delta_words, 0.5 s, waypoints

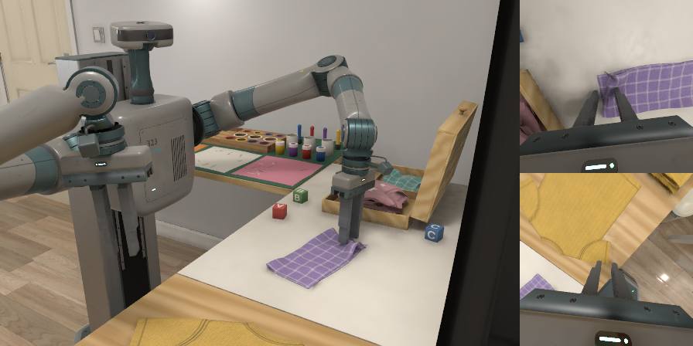R -231 367 671, 7 100 -4, -100 7 2, 24. L 216 528 1014, -4 100 -6, -66 -7 -74, 38. Base. Camera 549, 0 33 94, 100 1 0

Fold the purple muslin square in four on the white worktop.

R right 0 L left 3 down 9 near 4 tipaway 0 close 19
